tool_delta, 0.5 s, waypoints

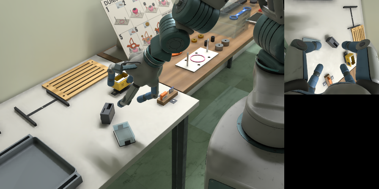R -78 489 684, -52 81 29, 25 -18 95, 81, tips 0 -50 157, 50 0 157, 0 50 158, -50 0 158. Base. Camera 648, -4 60 80, 100 6 0

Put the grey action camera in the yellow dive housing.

R529518613520434500499t500500500i500500500m500500500r500500500 B500500500
